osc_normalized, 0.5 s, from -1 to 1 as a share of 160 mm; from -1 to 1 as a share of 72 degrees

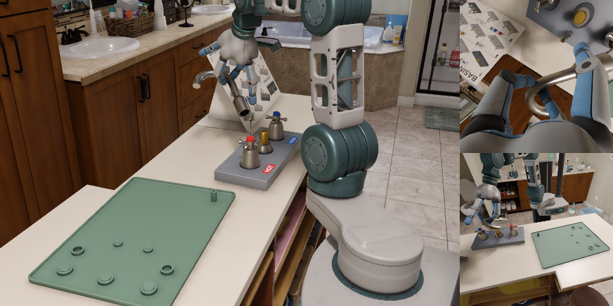R 506 -449 240, 37 -36 -86, 43 88 -18, 14, tips 0 -16 155, 97 0 156, 0 17 157, -109 0 150. Base. Camera 83 696 589, 31 -85 -43, -94 -34 -1

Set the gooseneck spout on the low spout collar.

[-0.176, -0.017, 0.135, -0.209, -0.169, 0.044, 1.00, 0.000, 0.000, 0.000, 0.000, 0.000, 0.000, 0.000, -0.002, -0.007, 0.000, 0.000, 0.000, 0.000, 0.000, 0.000]
